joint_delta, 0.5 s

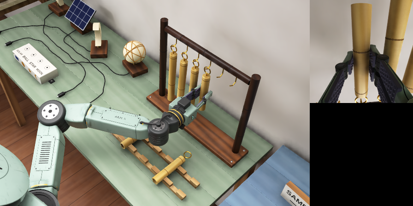R joints -43 104 83 114 164 65 91, 891 -150 206, 99 -12 0, 12 99 0, 26. Torso joints 425. Camera 35 -533 1141, 56 39 -73, 58 -82 0

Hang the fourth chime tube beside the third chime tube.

R500501499499498499501514
